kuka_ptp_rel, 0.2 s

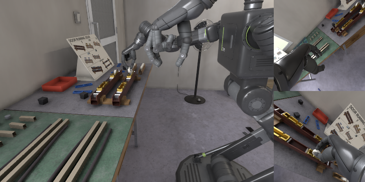R joints 73 29 -60 100 42 -93 58, 554 -104 959, 0 0 -100, 100 -1 0, 6, tips 15 36 124, 24 57 125, 6 57 126, -10 42 56, -22 42 51. L joints 56 103 -27 122 102 -72 16, 350 400 1105, 0 -1 -100, -98 18 0, 33, tips 15 -23 124, 24 -71 125, 6 -71 125, -10 -40 66, -22 -39 60. Torso joints 267. Base. Camera 364 809 1196, 15 -91 -38, -99 -15 -3

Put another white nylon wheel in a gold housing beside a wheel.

R: PTP_REL {A1 -1.84, A2 2.70, A3 -0.51, A4 3.91, A5 -2.85, A6 5.06, A7 -2.14}
R: GRIP(0.0)
L: PTP_REL {A1 -0.02, A2 -0.04, A3 0.10, A4 0.05, A5 -0.04, A6 -0.07, A7 0.09}
L: GRIP(33.7)
